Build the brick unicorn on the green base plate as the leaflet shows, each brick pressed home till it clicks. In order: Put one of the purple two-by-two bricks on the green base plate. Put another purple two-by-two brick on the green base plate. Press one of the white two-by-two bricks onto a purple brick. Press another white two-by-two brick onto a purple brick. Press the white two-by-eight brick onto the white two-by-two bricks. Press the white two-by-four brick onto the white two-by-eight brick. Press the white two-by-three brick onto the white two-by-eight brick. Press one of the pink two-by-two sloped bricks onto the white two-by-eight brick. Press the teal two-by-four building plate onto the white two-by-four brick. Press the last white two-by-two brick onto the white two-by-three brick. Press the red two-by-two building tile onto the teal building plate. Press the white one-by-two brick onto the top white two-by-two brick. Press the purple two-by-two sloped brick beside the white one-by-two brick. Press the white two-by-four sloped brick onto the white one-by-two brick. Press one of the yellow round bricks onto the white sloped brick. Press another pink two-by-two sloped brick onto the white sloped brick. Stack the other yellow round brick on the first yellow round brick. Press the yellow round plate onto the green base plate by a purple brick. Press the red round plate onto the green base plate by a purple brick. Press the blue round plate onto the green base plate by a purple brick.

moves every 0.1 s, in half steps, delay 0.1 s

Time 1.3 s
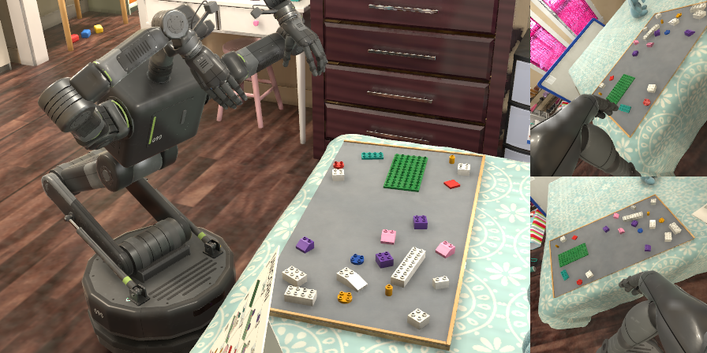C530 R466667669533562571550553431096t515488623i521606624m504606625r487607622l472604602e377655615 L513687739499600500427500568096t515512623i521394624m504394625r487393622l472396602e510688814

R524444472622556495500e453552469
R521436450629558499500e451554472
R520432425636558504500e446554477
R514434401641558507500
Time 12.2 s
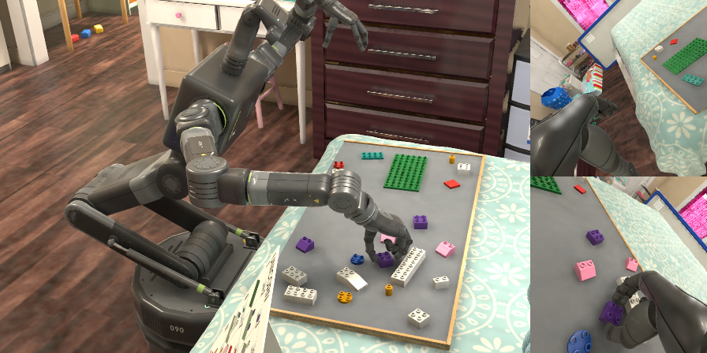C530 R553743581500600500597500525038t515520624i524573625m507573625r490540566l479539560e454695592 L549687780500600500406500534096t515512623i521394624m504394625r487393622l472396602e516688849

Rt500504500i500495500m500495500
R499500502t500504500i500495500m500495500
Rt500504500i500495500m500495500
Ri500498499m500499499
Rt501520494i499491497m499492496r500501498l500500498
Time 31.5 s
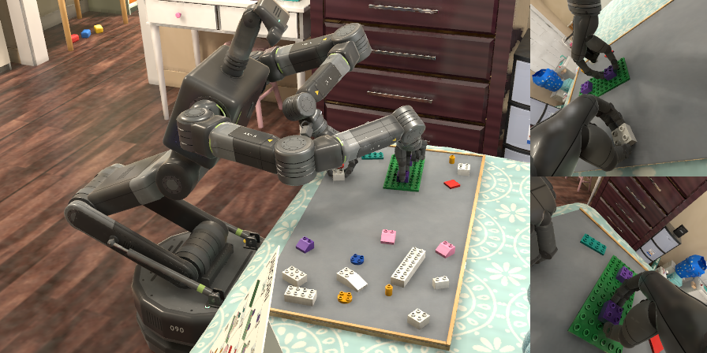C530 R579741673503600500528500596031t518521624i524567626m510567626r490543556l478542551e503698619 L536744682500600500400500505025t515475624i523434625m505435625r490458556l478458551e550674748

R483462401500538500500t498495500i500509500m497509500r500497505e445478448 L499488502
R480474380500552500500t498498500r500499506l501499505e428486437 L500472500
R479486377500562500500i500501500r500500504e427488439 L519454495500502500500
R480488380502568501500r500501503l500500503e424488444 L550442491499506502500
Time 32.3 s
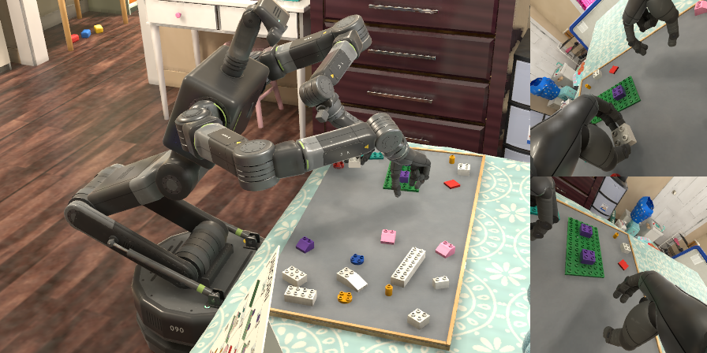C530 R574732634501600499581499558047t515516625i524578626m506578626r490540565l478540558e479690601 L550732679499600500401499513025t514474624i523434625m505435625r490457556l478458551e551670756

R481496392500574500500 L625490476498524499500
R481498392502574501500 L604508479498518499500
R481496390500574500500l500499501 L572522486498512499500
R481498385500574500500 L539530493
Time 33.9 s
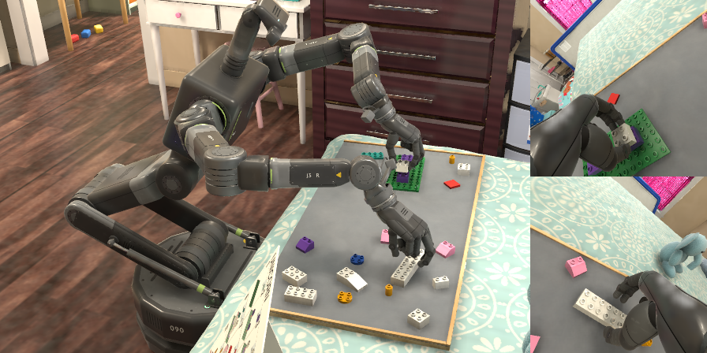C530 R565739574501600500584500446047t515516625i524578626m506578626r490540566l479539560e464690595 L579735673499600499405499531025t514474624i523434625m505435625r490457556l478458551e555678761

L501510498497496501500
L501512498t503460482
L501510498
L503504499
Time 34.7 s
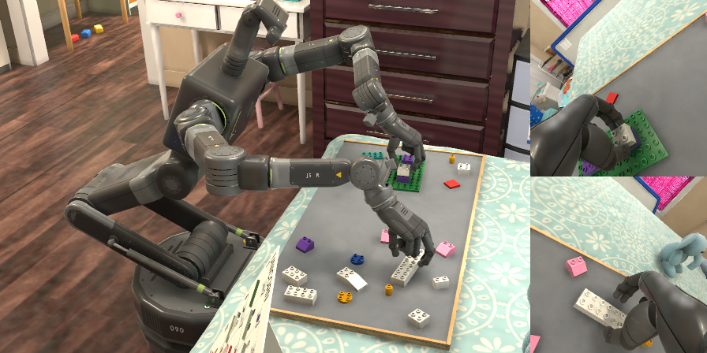C530 R565739574501600500585500447047t515516625i524578626m506578626r490540566l478539560e464690595 L579737672499600498404499529025t514474624i523434625m505434625r490457556l478458551e556680760

L494500506e498496499
L492500502
L492500498
L498502496
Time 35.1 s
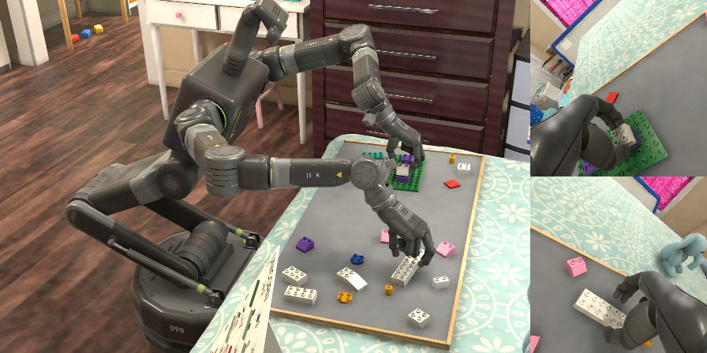C530 R565739574501600500585500447047t515516625i524578626m506578626r490540566l479539560e464690595 L579737673499600498404499529025t513474624i523434625m505434625r490457556l478458551e556679761

L502502497
L502502501
L501504503
L500510504
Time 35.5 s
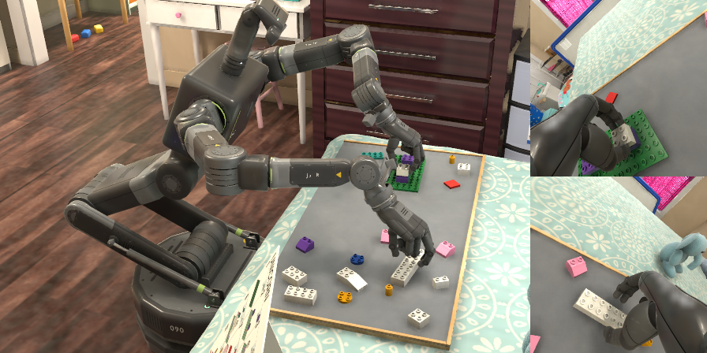C530 R565739574501600500585500447047t515516625i524578626m506578626r490540566l479539560e464690595 L579737672499600498404499529025t513474624i523435625m505434625r490457556l478458551e555679760

L500516504
L500520504
L500520504
L500518504
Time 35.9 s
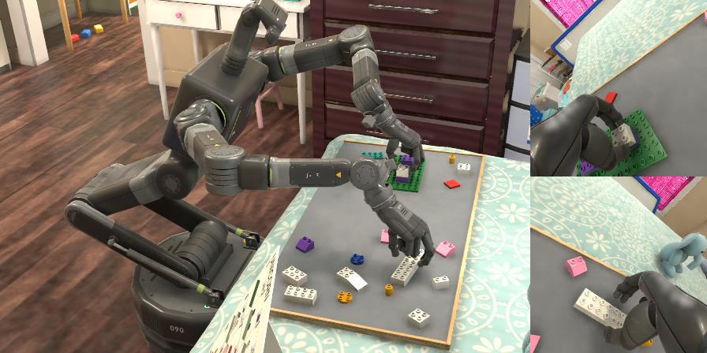C530 R564739574501600500585500447047t515516625i524578626m506578626r490540566l479539560e464690595 L579738672499600498404500529025t513475624i523435625m505435625r490457556l478458551e556680760

hold
Lt506460482
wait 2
L500510504
L500504504t504468489i499515495m500515494
L500500504t501489498i500505499m500506499
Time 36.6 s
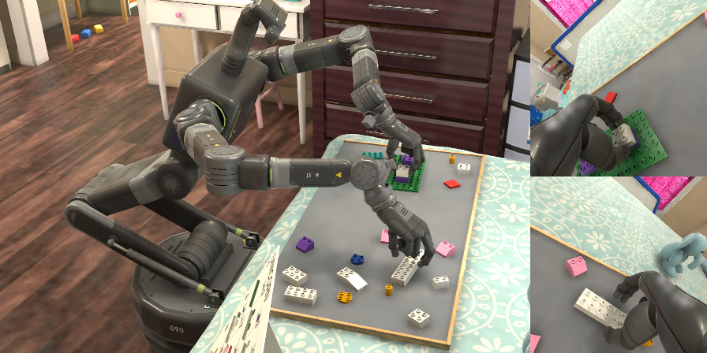C530 R565739574500600500585500447047t515516625i524578626m506578626r490540566l479539560e465690595 L579738672499600498404500529025t514475624i523435625m505435624r490457556l478458551e556680760

L500498504t500501500i500499500m500499500
L498498503
L498496503t500501500i499498500m500498500
L500480504t500501500i499498500m500498500
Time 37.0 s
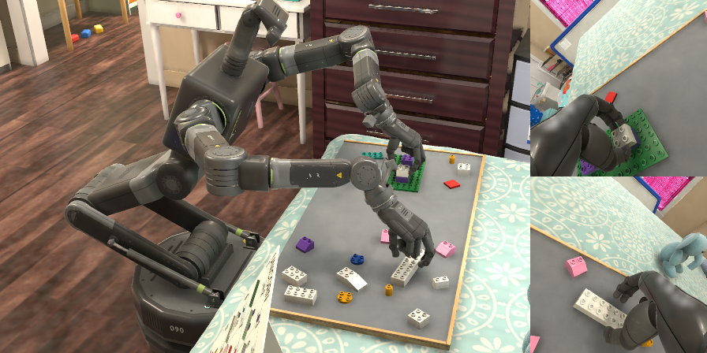C530 R565739573500600500585500447047t515516625i524578626m506578626r490540566l479539560e464690595 L579738672498600498404499529029t514477624i523433625m505433625r490457556l478458551e556680760

L507462504t500504499i500495500m500496500
L533452508t500509499i501490500m500490500r500501502l500501501
L564456514t501507500m501492500r500502506l501502505e499490506
L602470520501500498500t501503500m501494500r500501505l500501504e502504504
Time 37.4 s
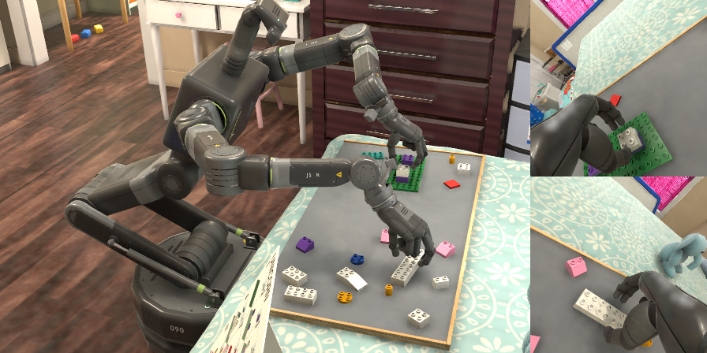C530 R565739574501600500585500447047t515516625i524578626m506578626r490540566l479539560e464690595 L581733673499600498404499529039t514482623i523428625m505428625r490457556l478458551e555678761

L627486526t501500501r500503504l501501506e505518499
L639504529501500498500r500502503e507534488
L639514529501500498500r500501503l501501504e506540475
L618526525t500499500r500500502l500500502e504544467
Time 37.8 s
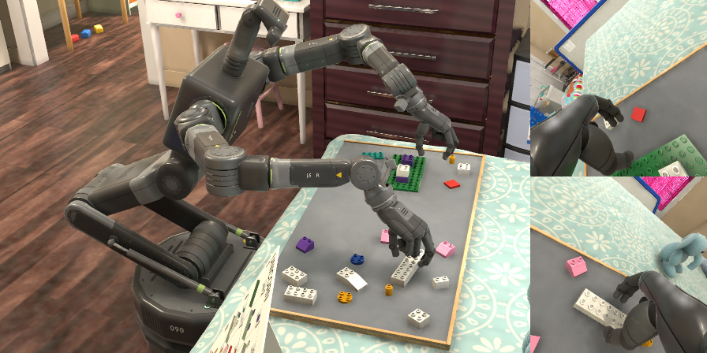C530 R565739574500600500585500447047t515516625i524578626m506578626r490540566l479539560e464690594 L603730677499600499404499529048t515485624i523422625m506422625r490461563l479461557e556680762

L593536520r500500502l500500501
R499496502 L555540513r500499502
L524536507
L503522502
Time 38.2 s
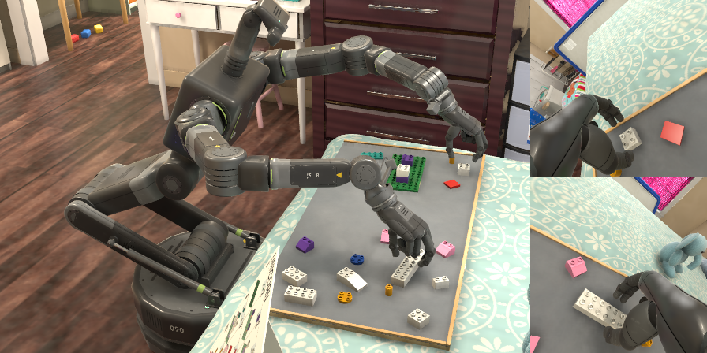C530 R565739573501600500585500447047t515516625i524578626m506578626r490540566l479539560e464690594 L622736681499600500404499529047t515484624i523422625m506422625r490461565l478461559e557687757

L499510502
hold
hold
hold
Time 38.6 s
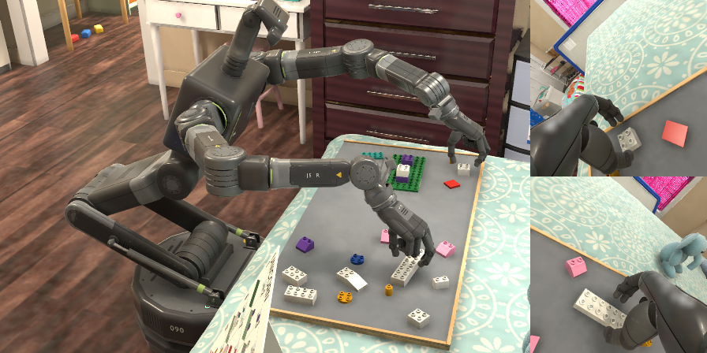C530 R565739573501600500585500447047t515516625i524578626m506578626r490540566l479539560e464690594 L623739681500600500404500529047t515484624i523422625m506422625r490460566l479461559e557689757

hold
hold
L496498502
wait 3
L499510506501496498500
L500522507501492498500t500497500i500502500m500502500
L499528506500492500500t500495500i500504500m500504500
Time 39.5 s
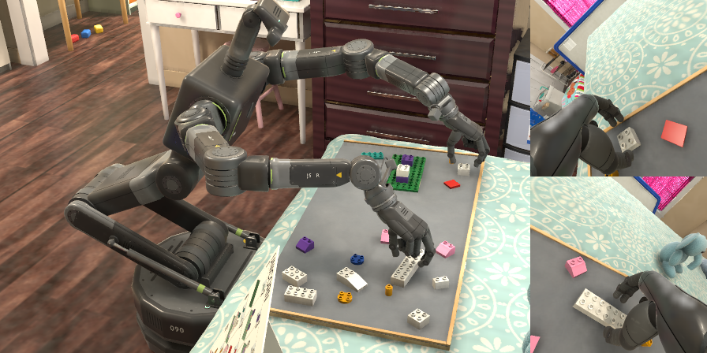C530 R565739573500600500585500447047t515516625i524578626m506578626r490540566l479539560e464690594 L623739681500600500404500529047t515484624i523422625m506422625r490460566l479461559e557689757

L498522503i500504500m500504500
L498512503t500496500i500504500m500504500
L498506503t500496500i500504500m500504500
Li500504500m500504500
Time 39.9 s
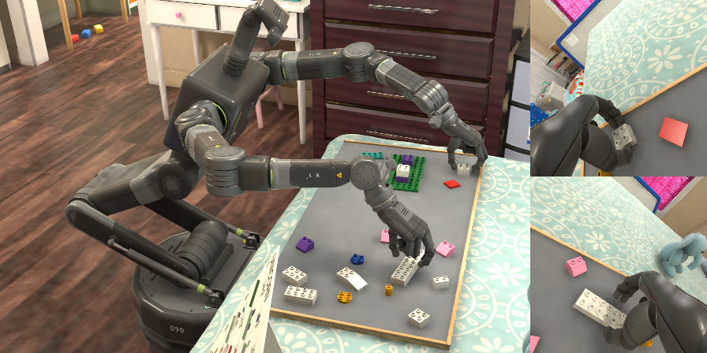C530 R565739573500600500585500447047t515516625i524578626m506578626r490540566l479539560e464690594 L623744682500600500403500526038t515479624i523426625m506426625r490460566l479461559e557691757

Lt500496500i500504500m500504500
Lt500496500i500504500m500504500
Lt500496500i500504500m500504500
Lt500494499i500502500m500502500
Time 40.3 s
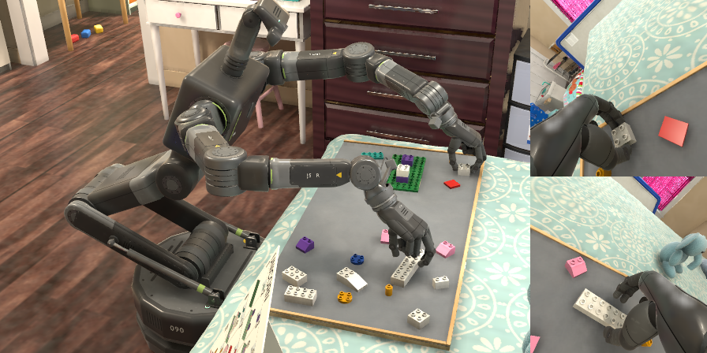C530 R565739573500600500585500447047t515516625i524578626m506578626r490540566l479539560e464690594 L623745682500600500403500525029t515476624i524431625m506431625r490460566l479461559e557691757

L498488503t502478493i499509497m500509496r500500497l500500498
L496472502t504463485i498517495m500516493l501500497
L483454508t505460481i498520493m499519491r500500497
L458442519t505460482i497521493m499521491r500500497l501499498e501458533
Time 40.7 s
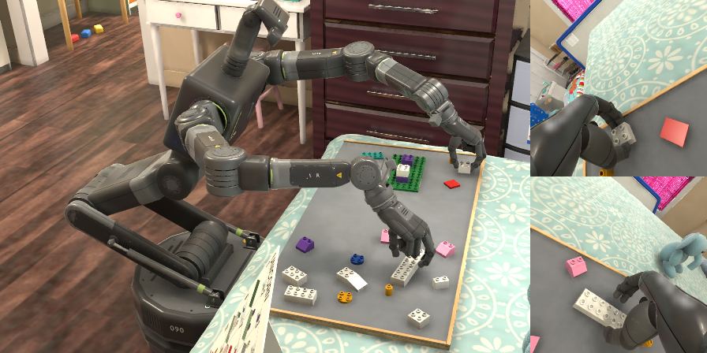C530 R565739573500600500585500447047t515516625i524578626m506578626r490540566l479539560e464690594 L623742682500600500403500525026t515473624i524432625m506432625r490460564l479461557e557691757

L426442532500504500500i497522493r500500497l501500498
L397448542500506500500r500500497l500500498
L379462548499506502500t504460481r500500497l500500498e500460584
L374474549501506503500e494462579
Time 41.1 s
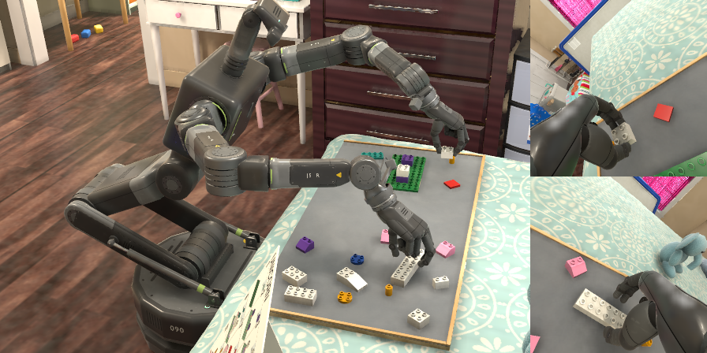C530 R565739574500600500585500447047t515516625i524578626m506578626r490540566l479539560e464690594 L608732687501600500404501528025t515473624i523433625m506433625r490460560l479460554e558682768

L387490546501506503500r500499497l500499498
L409508538
L438522525
L466528514r500499499l500499499
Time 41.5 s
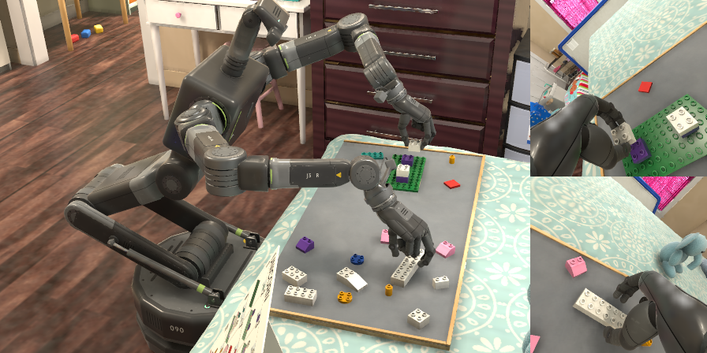C530 R565739573501600500585500447047t515516625i524578626m506578626r490540566l479539560e464690594 L588731695500600499405501531025t515473624i523433625m506433625r490459557l479459552e556677781

L487526506
hold
Lr499499499
hold
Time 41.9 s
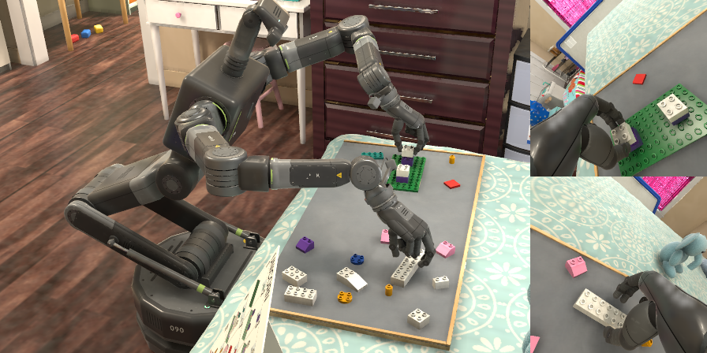C530 R565739573500600500585500447047t515516625i524578626m506578626r490540566l479539560e464690594 L586735696500600500405500531025t515473624i523433625m506433625r490458556l478458551e557678783

hold
R499510502 L498504503497502501500
R500522500t500503500i500497500m500497500 L498510503495502501500
R500526500t500505500i500494500m500494500 L500512504
R500518500t500505500 L501508503
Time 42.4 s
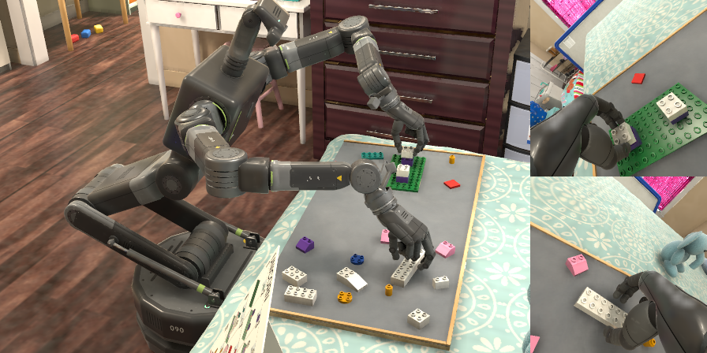C530 R565742573500600500585500447044t515517625i524576626m506577626r490540566l479539560e464691594 L586737696499600498405500531025t515473624i523433625m506433625r490458556l478458551e557679784

R499510502t500505500i500494500m500494500 L500504500
R498504503t500504500i500494500m500494500 L500502500
R498502503t500504500i500494500m500494500 L501500503
Rt500505500i500494500m500494500 L500500507
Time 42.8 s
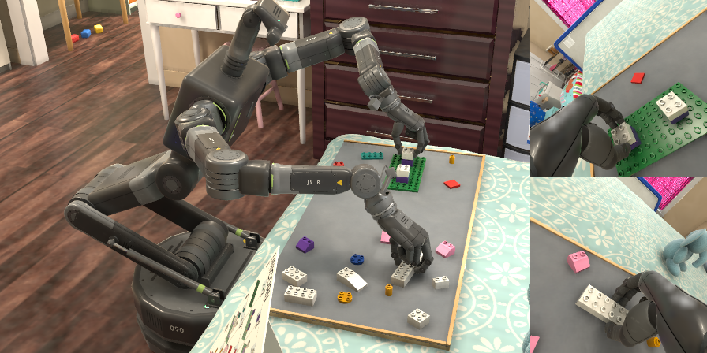C530 R565744573501600500585500447031t515523625i524569626m506569626r490540566l479539560e465692594 L586737696499600497405500531025t515473624i523433625m506433625r490458556l478458551e557680784

Rt500501500i500498500m500499500 L498500508
R499498502499500502500t501516496i499492498m500493497r500500499l500501499 L494500506
Rt503532488i498484494m499486493r500500497l501500497 L493500503
Rt504542480i497478491m499480490l501500497 L494500499
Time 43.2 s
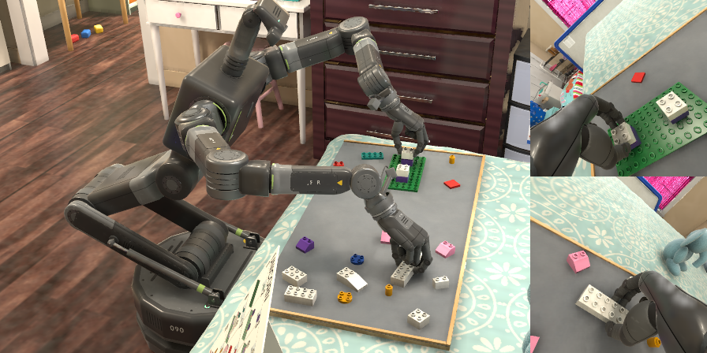C530 R565744573500600500585500447027t516524625i524566626m506566625r490540565l478539559e465692594 L586737696499600497405500531025t515472624i523432625m506433625r490458556l478458551e557680785

Rt504541481r500500497l501501497 L498500496
Rt505541481i496478492m499479491r500500497l501501497 L499502495
L501502498
Rr500500497l500500498 L499504502
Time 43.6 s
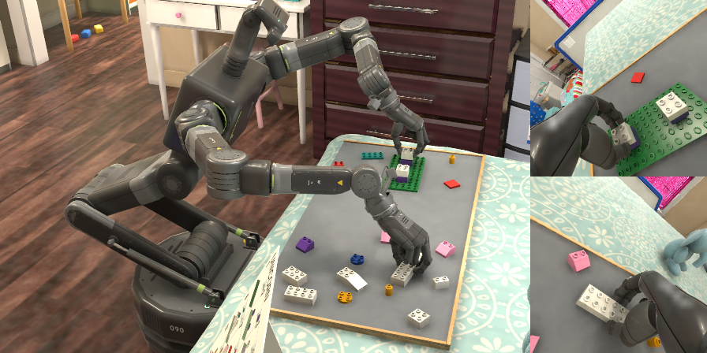C530 R565744573500600500585500447025t515526624i524566625m505566625r490540561l479540555e465692594 L586737696499600497405500531025t515473624i523433625m506433625r490458556l478458551e557680784

L500510504
Rt504541481i498477491r500501497l500500498 L500514504
L498520503
L499520502e502506497
